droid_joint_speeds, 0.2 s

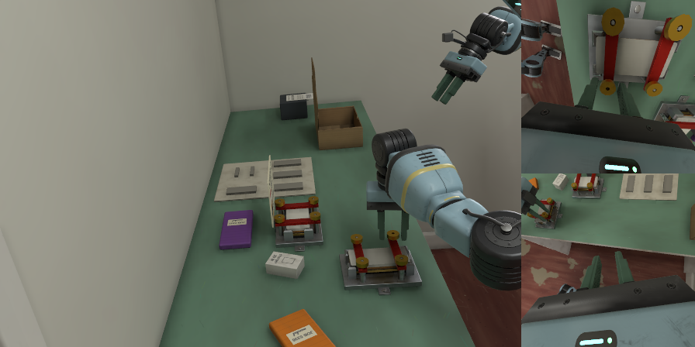R joints 151 77 -95 135 -85 66 28, 444 -250 1068, 54 36 -76, 57 -82 0, 26. L joints 105 31 -69 94 -103 103 154, 543 158 887, 0 0 -100, 100 9 0, 36. Torso joints 366. Base. Camera 490 1109 1506, 31 -85 -43, -95 -29 -11

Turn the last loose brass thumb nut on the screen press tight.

[0.00, 0.00, 0.00, 0.00, 0.00, 0.00, 0.00, 0.76, 0.00, 0.00, 0.01, 0.00, -0.01, 0.00, 0.16, 0.67, 0.000, 0.000, 0.000, 0.00]
